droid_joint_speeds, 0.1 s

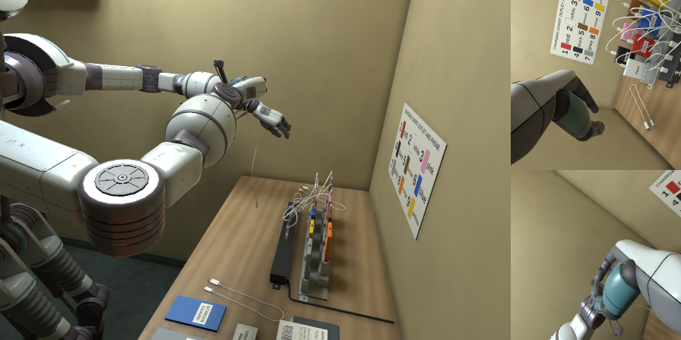R joints 88 28 -77 105 23 -17 145, 683 247 551, -14 99 -1, 99 14 -1, 2, tips 24 42 133, 27 73 136, 9 55 79. L joints 85 62 -79 93 47 -33 -5, 857 407 299, 55 35 -76, -69 71 -17, 10, tips 21 -37 153, 23 -80 155, 9 -54 93. Torso joints 542. Base. Camera 610 -799 718, 10 89 -44, 99 -10 2

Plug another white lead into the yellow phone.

[0.01, 0.22, 0.00, 0.18, 0.00, 0.02, 0.05, 1.00, 0.000, 0.000, 0.000, 0.000, 0.000, 0.000, 0.000, 0.000, 0.000, -0.15, 0.23, -0.05, 0.40, -0.05, 0.20, -0.03, 0.92, 0.000, 0.000, 0.000, 0.000, 0.000, 0.000, 0.000, 0.000, 0.000, -0.004, 0.000, 0.000, 0.00]
